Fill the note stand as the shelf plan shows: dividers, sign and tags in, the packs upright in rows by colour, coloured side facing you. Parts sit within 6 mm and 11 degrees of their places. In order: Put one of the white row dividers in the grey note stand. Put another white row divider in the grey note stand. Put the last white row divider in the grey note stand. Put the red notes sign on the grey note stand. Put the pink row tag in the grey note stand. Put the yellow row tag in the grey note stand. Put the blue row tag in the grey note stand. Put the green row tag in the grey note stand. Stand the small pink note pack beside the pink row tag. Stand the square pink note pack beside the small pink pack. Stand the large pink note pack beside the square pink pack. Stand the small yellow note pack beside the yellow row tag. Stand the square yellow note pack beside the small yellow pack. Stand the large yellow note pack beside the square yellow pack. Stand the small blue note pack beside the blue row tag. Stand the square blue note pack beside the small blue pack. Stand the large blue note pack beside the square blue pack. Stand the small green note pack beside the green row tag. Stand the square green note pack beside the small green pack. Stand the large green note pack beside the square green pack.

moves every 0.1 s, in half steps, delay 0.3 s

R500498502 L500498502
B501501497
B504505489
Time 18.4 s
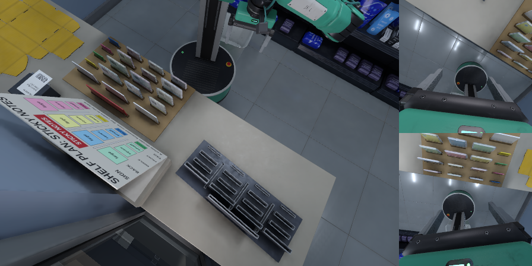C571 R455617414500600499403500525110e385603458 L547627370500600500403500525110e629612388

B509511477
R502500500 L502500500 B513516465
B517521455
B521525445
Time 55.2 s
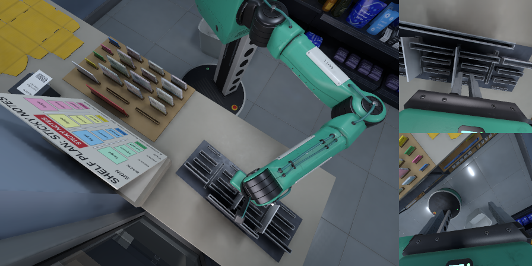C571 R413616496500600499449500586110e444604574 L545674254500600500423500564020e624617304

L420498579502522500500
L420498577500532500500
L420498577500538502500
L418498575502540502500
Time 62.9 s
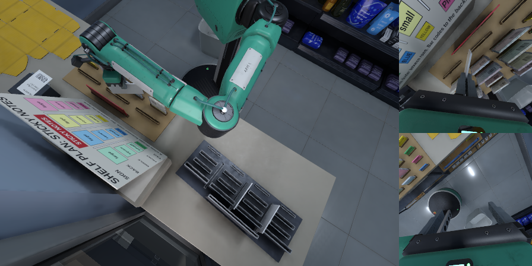C571 R413617497500600499449501586110e445604574 L443657343500600500494500600003e521618298

L591498436500460498500
L591500434500460500500
L589502435500462500500
L589502433500462498500
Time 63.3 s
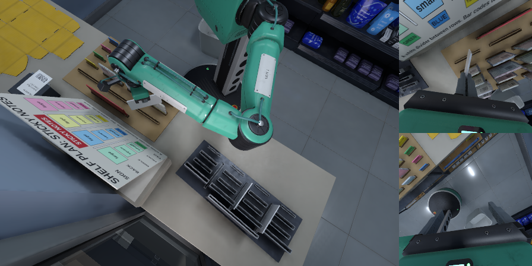C571 R413617497500600499449501586110e444604574 L462657329500600500465500594003e543619290

L589504431500462498500
L587506431500466500500e601498506
L585508429500472500500e601494510
L585508429500476500500
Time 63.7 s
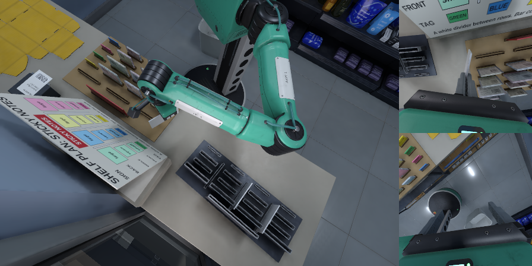C571 R413617497500600499449501586110e444604574 L481658315500600500440500580003e566620287

L582506427500484500500
L580506425500492500500
L578508423
L578508423
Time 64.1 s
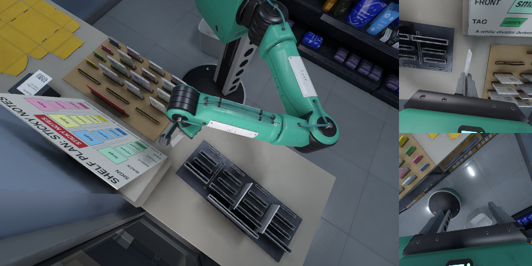C571 R413617497500600499449501586110e444604574 L499660299500600500425499566003e588619289

L578506421498500498500
L574506422
L564508429
L551510442
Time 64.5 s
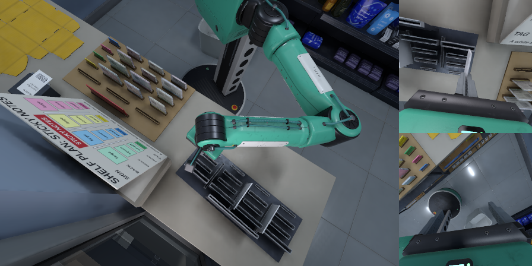C571 R413616496500600499449501586110e444604574 L515662283500600501424499565003e605619294

L535516459
L520520478
L509514491
hold
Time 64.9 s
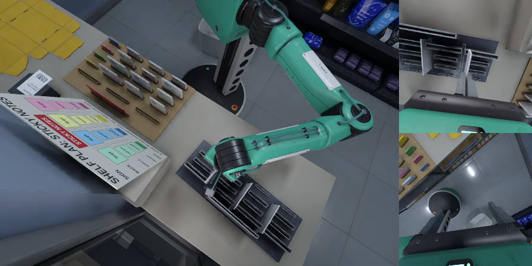C571 R413616496500600499449500586110e444604574 L527664268500600500424500565003e615619299

hold
hold
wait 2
L500498504
hold
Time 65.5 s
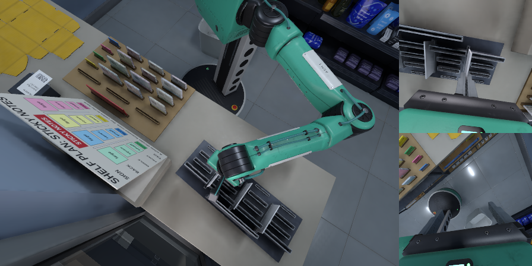C571 R413616496500600499449500586110e444604574 L529667266500600500424500565003e616619299

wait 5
L500500502
L500504500
L500508500
L500508500
L502508502
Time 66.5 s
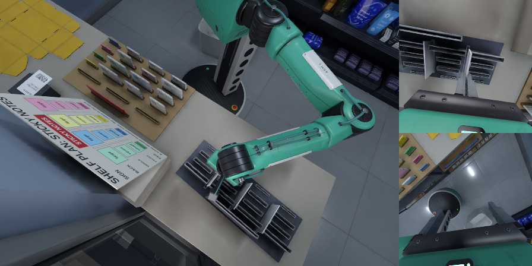C571 R413616496500600499449500586110e444604574 L529667267500600500424500565003e616619299

L502510502
L502510502
L502510502
L500508502
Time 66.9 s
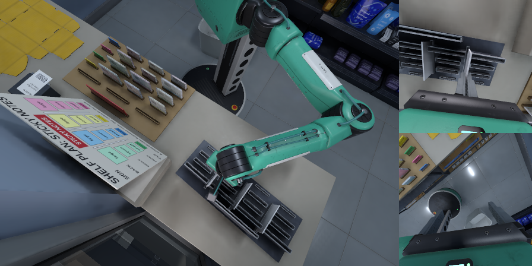C571 R413616496500600499449500586110e444604574 L528669266500600500424500565003e616619299

L500508502
L502510502
L502510502
L502510502
